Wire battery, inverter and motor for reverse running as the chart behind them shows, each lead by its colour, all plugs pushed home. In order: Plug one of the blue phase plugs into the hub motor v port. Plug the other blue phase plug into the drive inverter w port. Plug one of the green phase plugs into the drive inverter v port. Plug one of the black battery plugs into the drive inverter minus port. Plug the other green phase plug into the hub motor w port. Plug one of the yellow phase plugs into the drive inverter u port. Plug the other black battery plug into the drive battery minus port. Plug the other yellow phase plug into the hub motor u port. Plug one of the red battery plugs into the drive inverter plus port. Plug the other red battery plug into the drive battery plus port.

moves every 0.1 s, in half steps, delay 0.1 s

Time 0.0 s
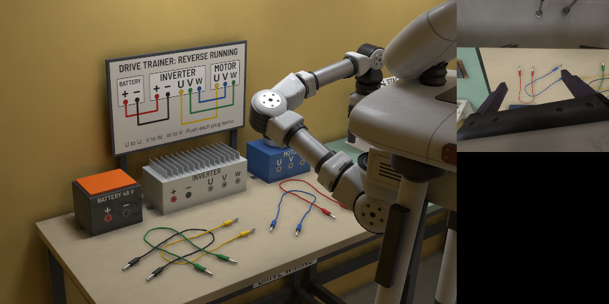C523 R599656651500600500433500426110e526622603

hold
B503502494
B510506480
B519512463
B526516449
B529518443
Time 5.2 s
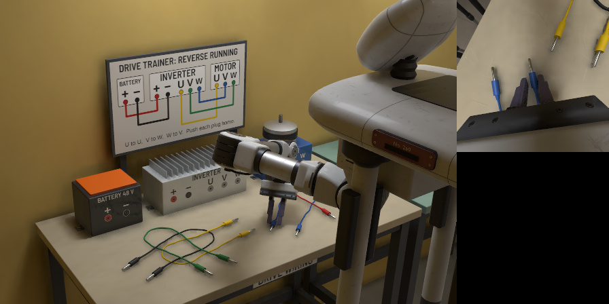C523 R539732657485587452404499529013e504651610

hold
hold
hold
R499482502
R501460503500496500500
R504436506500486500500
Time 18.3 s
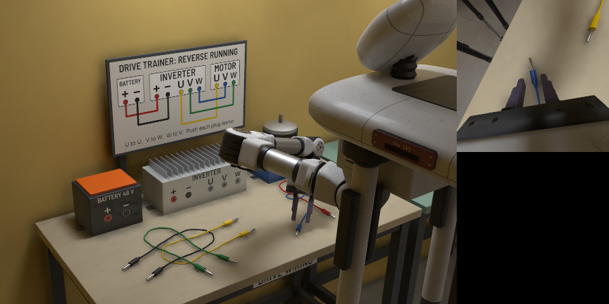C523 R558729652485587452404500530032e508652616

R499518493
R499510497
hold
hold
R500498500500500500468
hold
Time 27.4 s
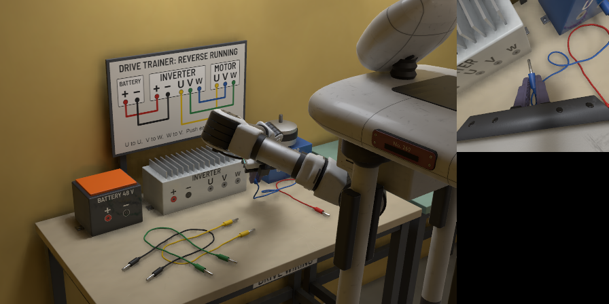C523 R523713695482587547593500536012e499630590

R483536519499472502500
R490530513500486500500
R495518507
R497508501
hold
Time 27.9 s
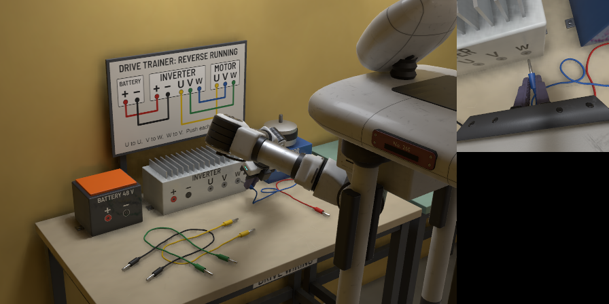C523 R520720699472587541582500557012e500636599

hold
hold
R497500501
R495500507
R492502508
R492502508
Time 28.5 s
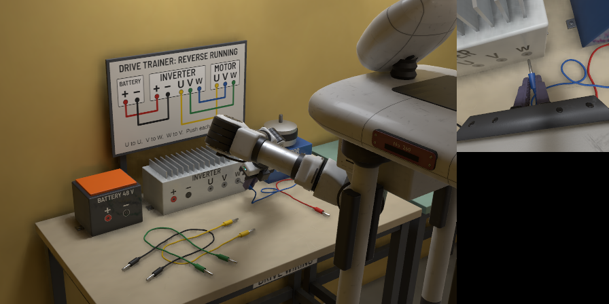C523 R519720700472587541582500557012e500636599

R492502509
R492500509
R494500508
R496500509
R493500510
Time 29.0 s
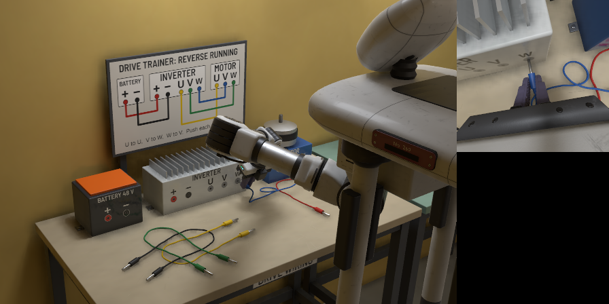C523 R517720702472587541582500557012e501637600

R493500510
R493500510
R493500510
R493500510
R493500512
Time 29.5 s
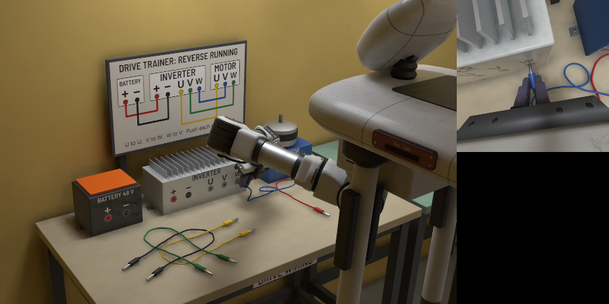C523 R515720704472587541582500557012e501638601

R490500513
R493500512
R490500513
R488500517
R488500519
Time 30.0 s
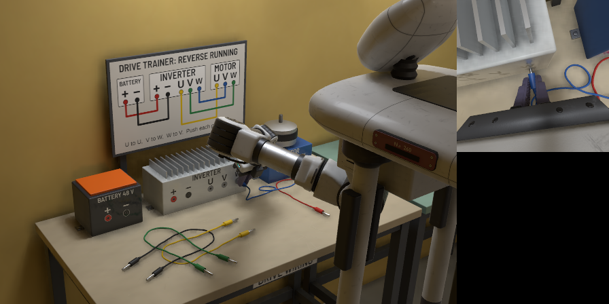C523 R514720706473587540582500557012e501639602

R488500519503500503500
R488500517
R490500513
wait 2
R495500507504500502520
R497500503
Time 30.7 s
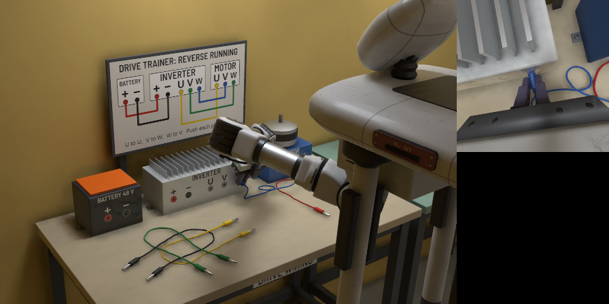C523 R513720708472587540582500557012e502639603

R499500502
hold
hold
hold
hold
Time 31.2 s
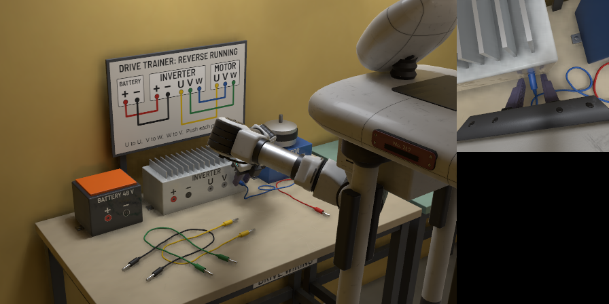C523 R513720708471586541582500557032e502639603

hold
R502486494
R506470485
R511458474500506500500
R510456465500516500500
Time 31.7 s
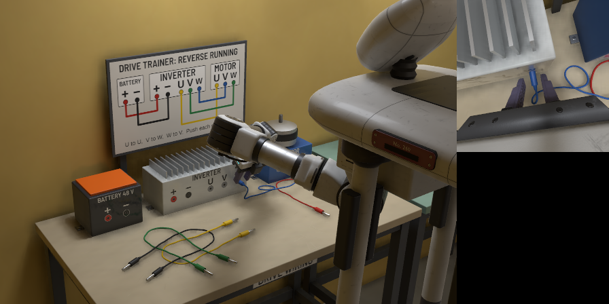C523 R514715705472586542583500555032e501635600

R501466457500530500500
R494482447501544498500e474480419
R486492435501558498500
R483498428500564500500
R482500425500566500500
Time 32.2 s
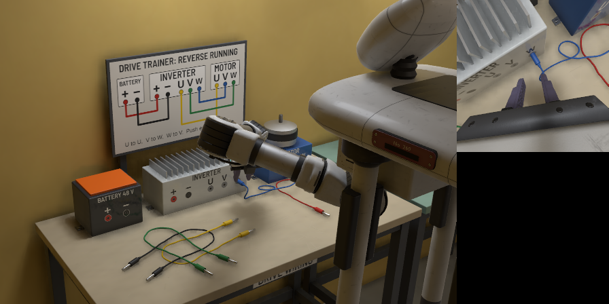C523 R513710690492586550599500515032e495631577

R482500425500568500500
R481500422501568498500e480558400
R481500422501568498500e484574410
R479500422500568500500e491574424
R480502420498568499500
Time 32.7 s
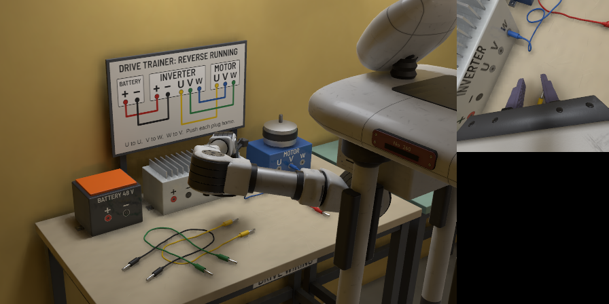C523 R508710671519586547592501460032e491642556

R480502420498568499500
R480502420498568499500
R478502419498568499500
R479502417498568499500
R477502416498568499500
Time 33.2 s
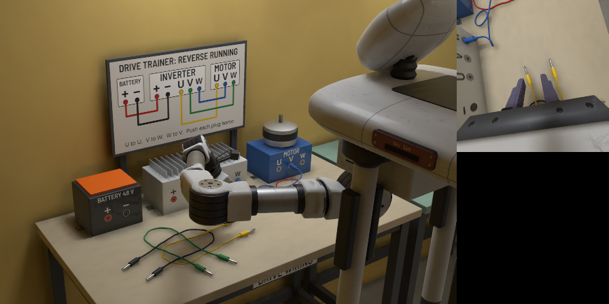C523 R503710649543586526551501414032e491654544

R477502416498568499500
R477502416498568499500
R475502415497568501500
R475504420497568501500
R476506424497566501500
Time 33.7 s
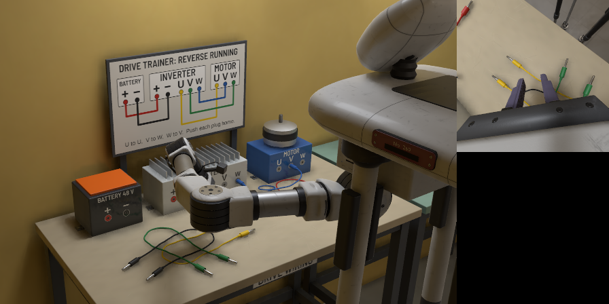C523 R497710627550587497491501400032e492657541

R480512435497558501500e499470502
R483516447496550498500e501446509
R489512465498536499500e501454507
R493508482497520501500e501474507
R497504492499508502500e500488504
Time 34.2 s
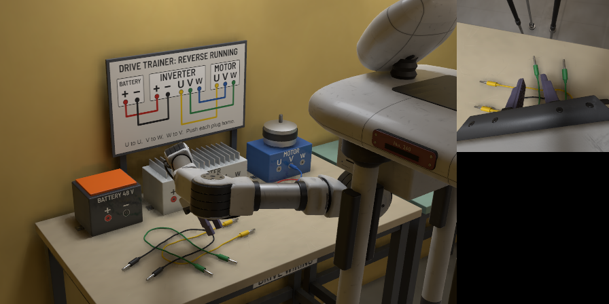C523 R493713613543586474448500414032e492648542

R499502497
R501500498500500500500
R500500500
R500502500
R505514498
R512530492501500503500
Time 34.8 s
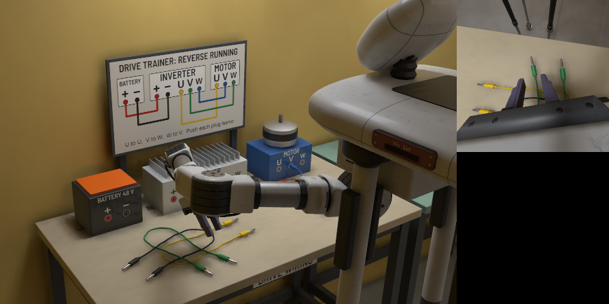C523 R493714612543587474448500415032e492648541

R516550487504500506500
R522562485504500506500
R522558485503500503500
R517546490
R511532494
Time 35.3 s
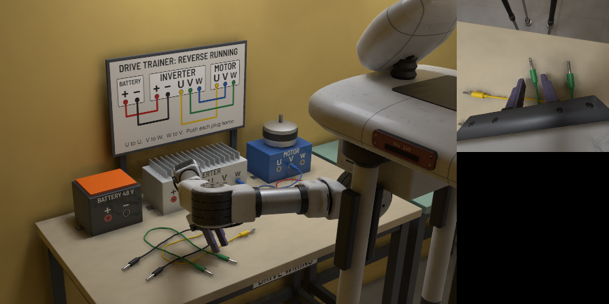C523 R497726609540588475447500415032e493653537

R506518496
R503508497
hold
hold
R500500500500500500468
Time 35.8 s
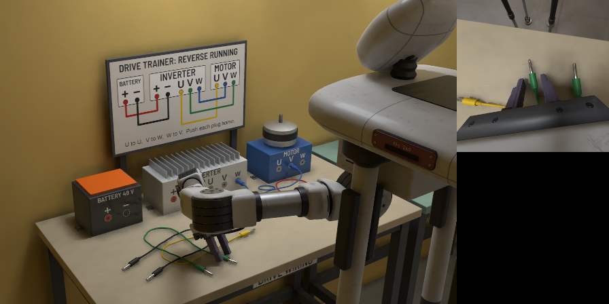C523 R499731608540589476448500415032e493656536

hold
hold
hold
hold
hold
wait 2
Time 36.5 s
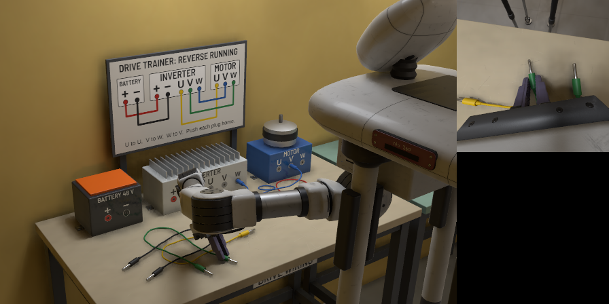C523 R499731608540589476448500415012e493656536

R499482502
R498462504500498500500
R502438512500486500500
R505422524500472500500
R508428543500456500500
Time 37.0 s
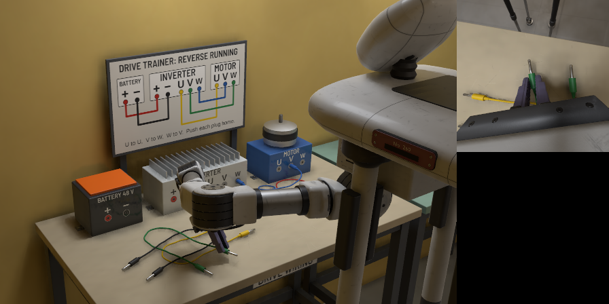C523 R500721610541589479454500411012e494650535

R512444559498442499500e501470507
R513466571499434497500
R515482576501430498500
R515494578501428498500
R513498577501430498500
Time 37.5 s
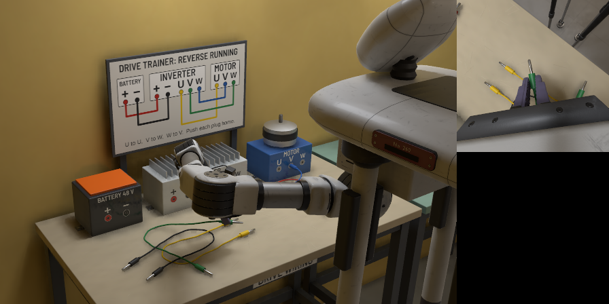C523 R503710627547588503509499400012e494646538

R513500577503430499500
R513500577503428499500e501476507
R511500576503428499500
R509502576502430501500
R512502575502430501500
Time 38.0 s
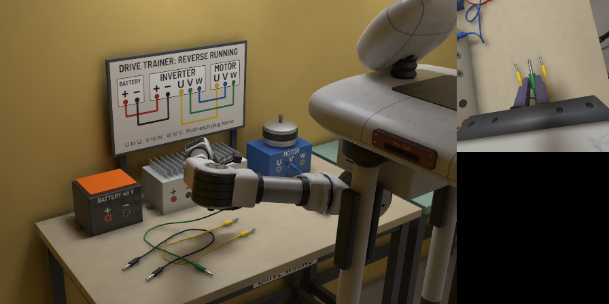C523 R505710648536588532568499427012e494639542

R510500574503428499500
R510500574503428499500e509442556
R509502571500430500500e516432574
R508504569500434500500e528416592
R507502564501436503500e528434592
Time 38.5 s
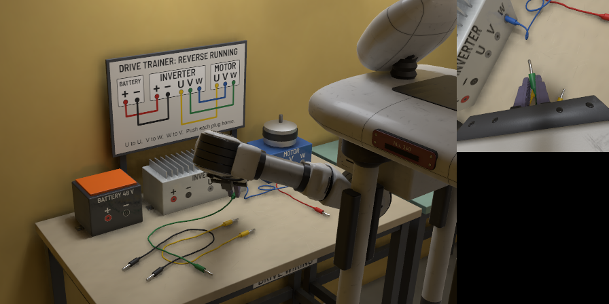C523 R507710666512587547597499477012e496626554

R508500562501436503500e514480580
R507500564502434501500e497524573
R503508564502438501500e485558570
R497522558501444503500e486570573
R493534547501456503500
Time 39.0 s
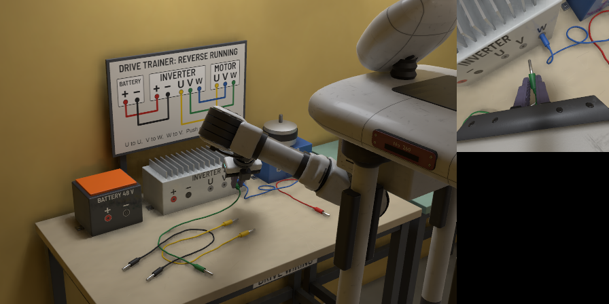C523 R509711683483587546594499535012e497624576

R492542538501470503500
R492538525501484503500
R495526513
R497512503500500500500
hold
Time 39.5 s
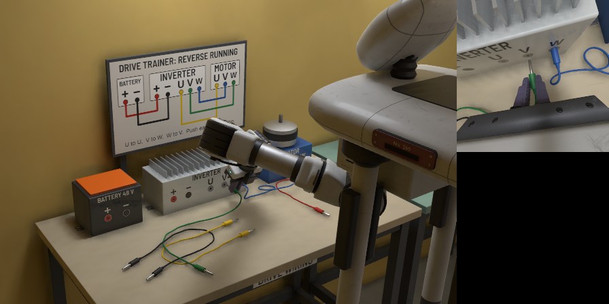C523 R507720692471586542582500557012e497635589

R500502500
hold
hold
hold
hold
R496498505498498499500
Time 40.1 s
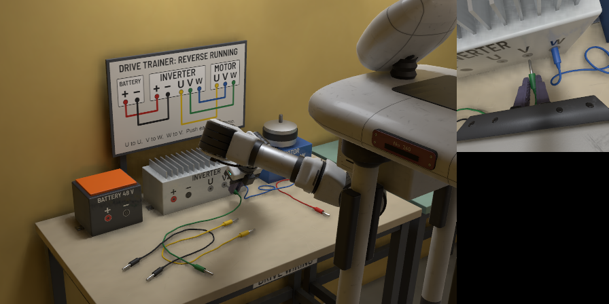C523 R507720692472586542583500556012e497635589

R494498508498496499500
R494498508500496500500
R494500508
R493500510
R493500510
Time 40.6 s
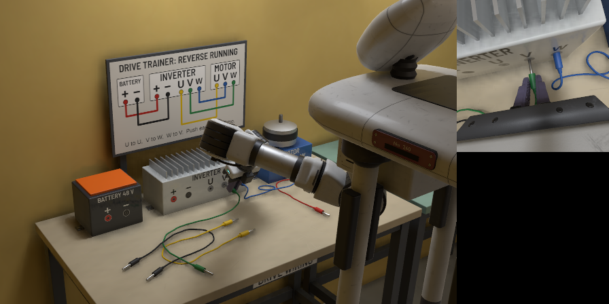C523 R505720694471587541581500558012e497635590

R493500510
R493500510
R493500510
R493500510
R491500511
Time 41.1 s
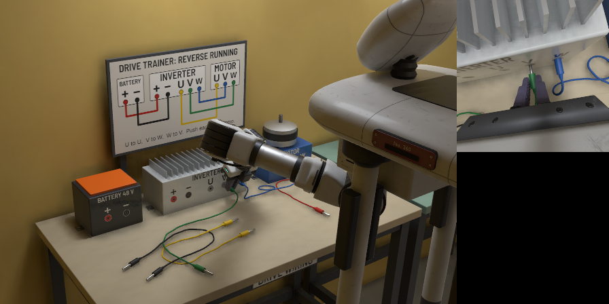C523 R504720697471587540581500558012e497636592

R490500513500500500500
R493500512
R491500511
R489500515
R486500518
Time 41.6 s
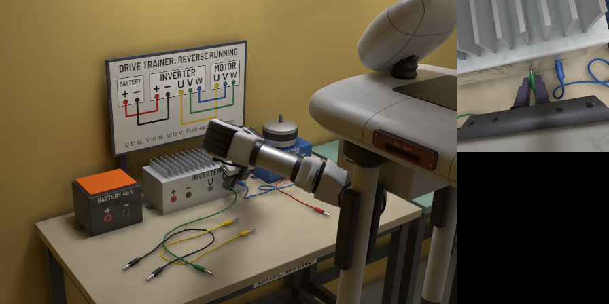C523 R503720698472588539581500558012e498637593

R485502520
R488500517
R490500513
hold
hold
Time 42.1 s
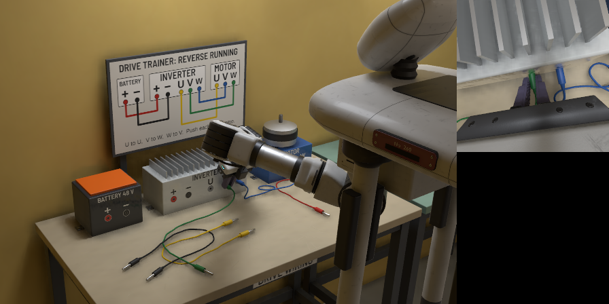C523 R501720700472588539581500558012e498638595

R495500507504500502520
R497500501
hold
hold
hold
hold
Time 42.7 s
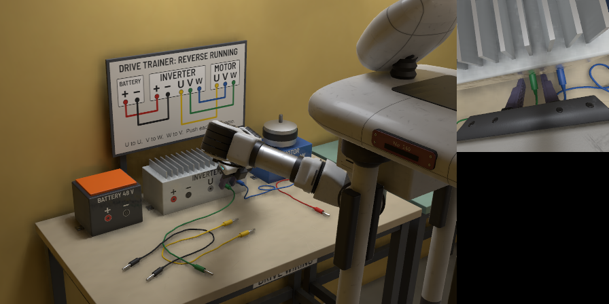C523 R501720701471587540581500558032e498638594

hold
hold
R505486493
R509470484500498500500
R504458469500492500500
R494458458500484500500
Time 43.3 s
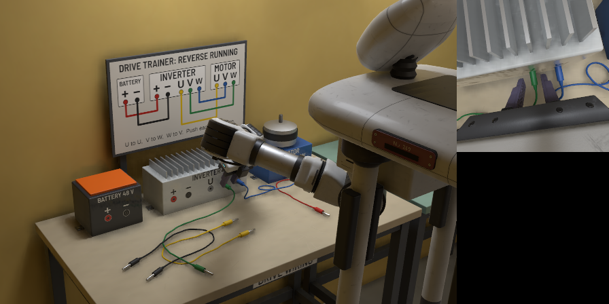C523 R502715697470587540580500560032e498634591

R475470441500468500500
R453484426500454500500e488494456
R434494411500444500500e483506447
R422500402498438499500e488496447
R420500396498436499500
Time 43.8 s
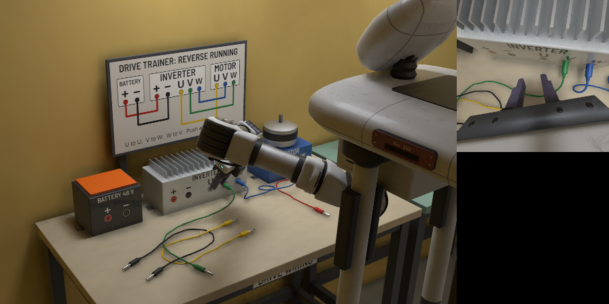C523 R491710679458587527553499585032e496631581

R421500395499436502500
R419500394499436502500e487520444
R421502395498436499500e487526444
R421502395498436499500e493514451
R421500395497436501500e498500458
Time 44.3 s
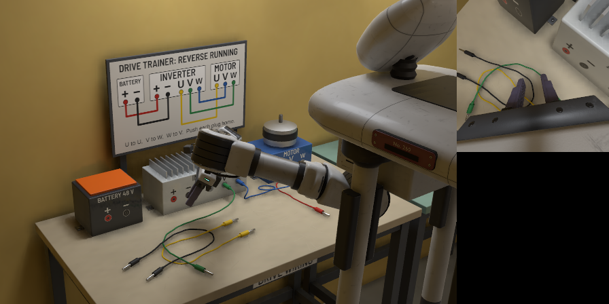C523 R468710647451587495490500599032e493633563

R423500395499436502500
R423500395499436502500
R427502397498436499500
R432506404498436499500
R443512419497444501500
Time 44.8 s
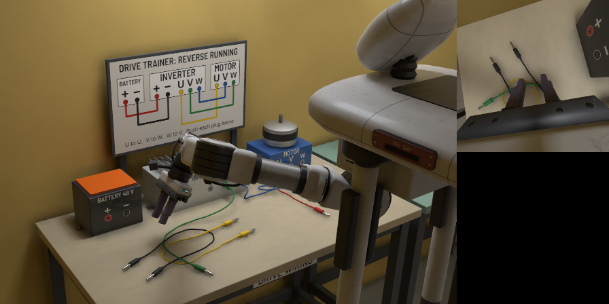C523 R449711619462587468435500576032e493634554

R456516435499454502500
R469514456500466500500
R481508472500480500500
R491504490499492502500
hold
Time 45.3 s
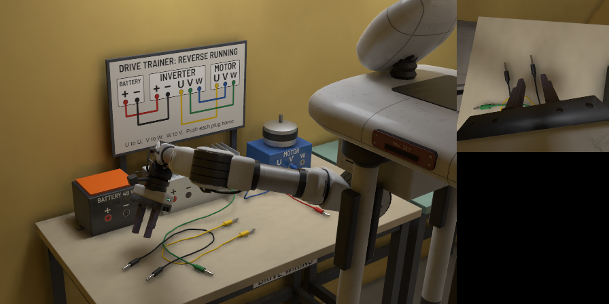C523 R442713608472587459417500556032e492637552

R502500501500500500500
hold
R500502500
R495514496500502500500
R491532490500504500500
R488552482500506500500
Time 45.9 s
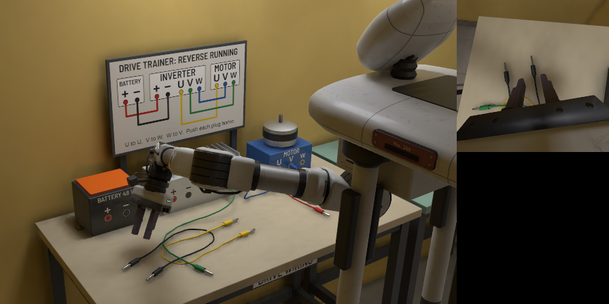C523 R441716607472587459417500556032e492639552

R486564477500508500500
R487560479500506500500
R489548485500504500500
R493532491
R494518493
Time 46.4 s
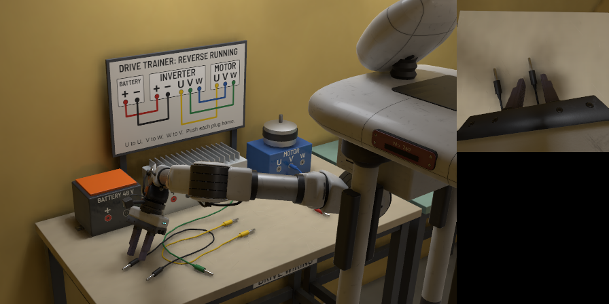C523 R438729603470587460420500560032e491645550

R497508497
hold
hold
R501502498500500500468
hold
hold
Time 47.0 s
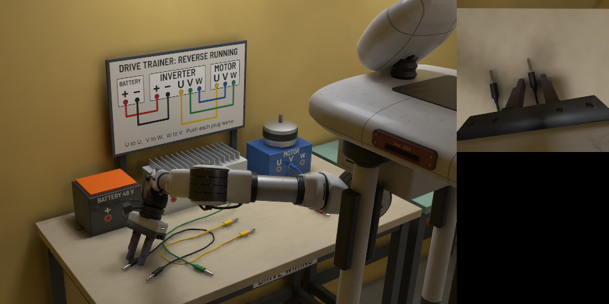C523 R437731602469587460420499561033e491646549

hold
hold
hold
hold
hold
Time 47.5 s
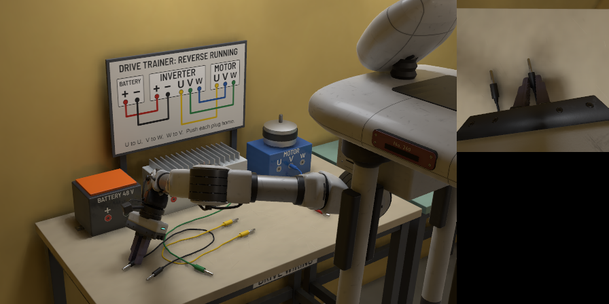C523 R437731602469586460420499561013e491646549

R500486500
R501464503501502498500
R509434515500512500500
R519416528500526500500
R533420551500544500500
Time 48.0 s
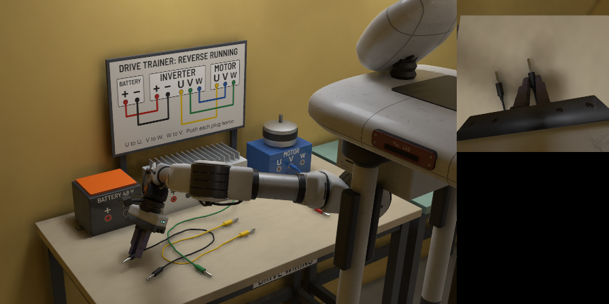C523 R439722604467587462424500566013e493639547

R545436567500558500500
R555456580500568500500
R559474586500570500500
R560490589501570498500
R562498589501570498500
